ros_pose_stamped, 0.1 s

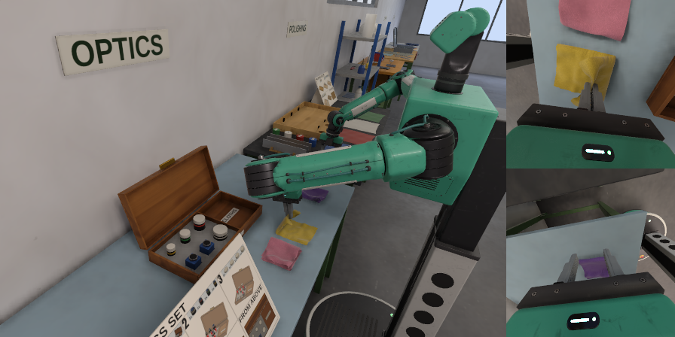R 432 -412 138, 1 14 -99, -100 0 -1, 50. L 445 63 70, -23 -1 -97, 97 0 -23, 3. Base. Camera 155 1039 829, 38 -79 -48, -88 -46 6
right_pose: {position: {x: 0.4317, y: -0.4117, z: 0.1377}, orientation: {x: -0.706, y: 0.705, z: 0.045, w: 0.053}}
right_gripper: {position: 0.0497}
left_pose: {position: {x: 0.4454, y: 0.0631, z: 0.0701}, orientation: {x: -0.702, y: -0.703, z: 0.083, w: 0.079}}
left_gripper: {position: 0.0026}
base: {forward: 0.0000, left: 0.0000, turn_left: 0.000}

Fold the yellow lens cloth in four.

right_pose: {position: {x: 0.4317, y: -0.4117, z: 0.1376}, orientation: {x: -0.706, y: 0.705, z: 0.045, w: 0.053}}
left_pose: {position: {x: 0.4220, y: 0.0632, z: 0.0642}, orientation: {x: -0.699, y: -0.700, z: 0.104, w: 0.101}}
left_gripper: {position: 0.0005}
base: {forward: 0.0002, left: 0.0000, turn_left: 0.000}
